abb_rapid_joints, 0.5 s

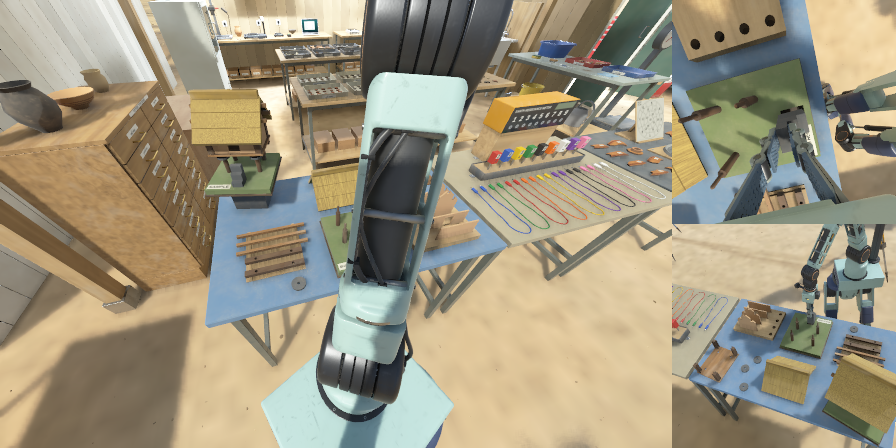R joints 53 17 5 121 -2 41 66, 293 -301 107, 0 -1 -100, -92 39 -1, 17. Torso joints 340. Base. Head -39 47. Camera -17 85 652, 53 -43 -73, -63 -78 0
MoveAbsJ [52.7,17.1,4.6,121.1,-2.5,41.4,66.4], vmax, fine, tool0;
g_MoveTo 17.3;
Set_torso [339.5];
Set_base [0.0,0.0,0.0];
Set_head [-38.7,46.7];

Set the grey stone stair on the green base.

MoveAbsJ [52.3,17.4,4.4,121.5,-3.0,40.7,67.0], vmax, fine, tool0;
g_MoveTo 0.0;
